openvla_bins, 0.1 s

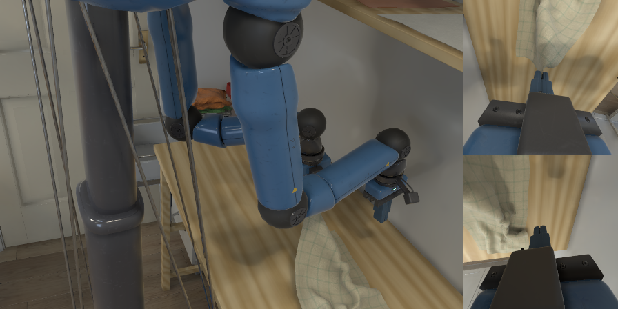R 380 155 1145, 8 80 60, 85 -37 38, 0. L 208 110 1195, 10 82 56, -94 25 -21, 3. Base. Camera 1665, 7 -85 -52

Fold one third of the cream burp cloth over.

125 129 133 127 119 123 23 125 130 130 126 129 128 16 128 128 128
